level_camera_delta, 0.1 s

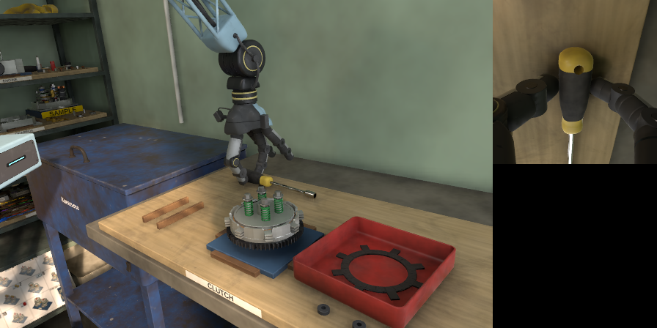R -14 328 893, 0 100 0, 68 0 74, 30, tips 0 -28 176, 30 124 158, 0 25 178, -30 125 157. Camera 371, -2 32 95, 100 7 0

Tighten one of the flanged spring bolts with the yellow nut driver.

R500499499500500500484t500503499i500494505m500493498r500493506
